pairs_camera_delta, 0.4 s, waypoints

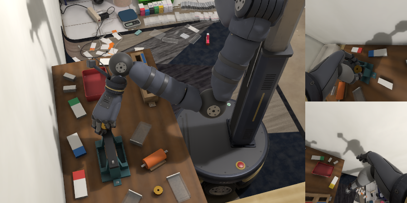R -189 -386 1103, 1 62 79, -100 1 0, 96, tips 15 -12 123, 21 106 124, 4 106 125, -13 107 122, -28 104 102. L -154 78 1110, 2 62 79, 48 -69 54, 25, tips 16 -26 124, 24 -66 125, 7 -66 126, -11 -43 56, -22 -42 51. Camera 1029, -1 -62 -79

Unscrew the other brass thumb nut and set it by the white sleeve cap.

R: position x=+0 y=+1 z=+0 | L: position x=+0 y=+0 z=+1 rotation rx=+1.1 ry=+29.8 rz=+38.2 grip=+8 thumb thumb_x=-1 thumb_y=+3 thumb_z=+0 index index_x=+0 index_y=-3 index_z=+0 middle middle_x=+0 middle_y=-5 middle_z=+0 ring ring_x=+0 ring_y=+1 ring_z=+2 little little_x=+0 little_y=+0 little_z=+2
